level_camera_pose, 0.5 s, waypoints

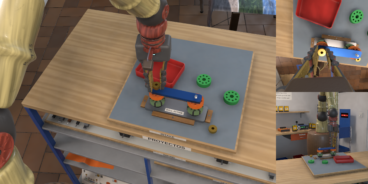R -12 734 620, 0 100 0, 99 0 -16, 23. Camera 868, -7 78 62, 100 9 0
R497683405500600500599500484023

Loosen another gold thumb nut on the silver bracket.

R496684405500600501547499588017
